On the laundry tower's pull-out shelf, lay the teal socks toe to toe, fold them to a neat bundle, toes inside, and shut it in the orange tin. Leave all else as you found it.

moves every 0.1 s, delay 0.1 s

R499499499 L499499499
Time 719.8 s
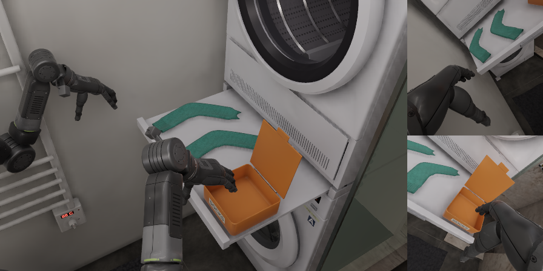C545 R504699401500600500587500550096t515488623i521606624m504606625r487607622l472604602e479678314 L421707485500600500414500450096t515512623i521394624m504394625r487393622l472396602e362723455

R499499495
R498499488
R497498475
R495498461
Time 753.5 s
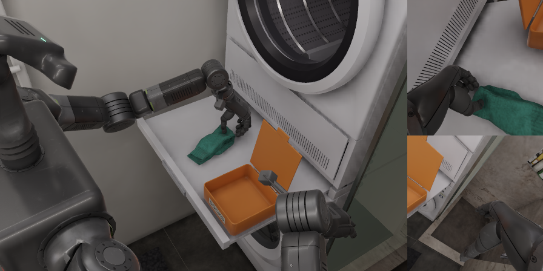C545 R561685360500600500583500556096t515488623i521606624m504606625r487607622l472604602e530658271 L527725483479598500402479501037t515479624i521427625m504427625r488427622l472425610e441688463

L489483495501491496500
L485490492501487495500
L482495490501484494500
L482497490502483493500
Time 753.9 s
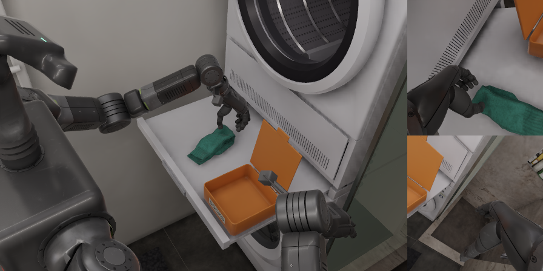C545 R561685360500600500583500556096t515488623i521606624m504606625r487607622l472604602e530658271 L523720481485599499402485487043t515482624i521424625m504425625r488424621l472422610e434694463

L482498489502482493500
L481499490502482494500
L482499489501483494500
L483498490501484494500
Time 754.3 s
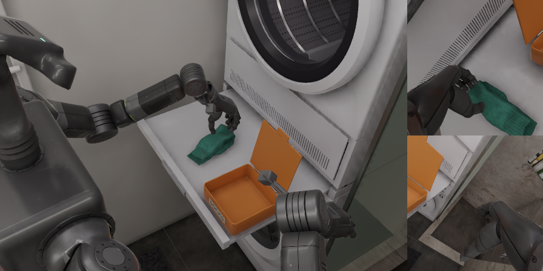C545 R561685360500600500583500556096t515488623i521606624m504606625r487607622l472604602e530658271 L517720477494600499407494464043t515482624i521424625m504425625r488424621l472422610e424701460

L487498492501488495500
L491499496501492497500
L495500498
hold
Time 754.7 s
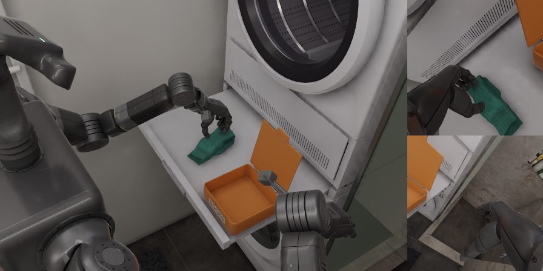C545 R561685360500600500583500556096t515488623i521606624m504606625r487607622l472604602e530658271 L512719474500600500413500450043t515482624i521424625m504425625r488424621l472422610e420705458

L499499500
L499499500500500500500
hold
L499502500
L499506499
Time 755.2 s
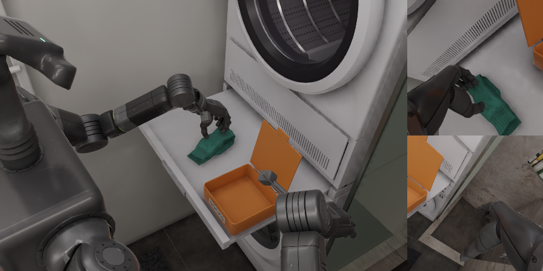C545 R561685360500600500583500556096t515488623i521606624m504606625r487607622l472604602e530658271 L512719474500600500414500450043t515482624i521424625m504425625r488424621l472422610e420705458

L498514498
L497521496
L497523496
L498520497
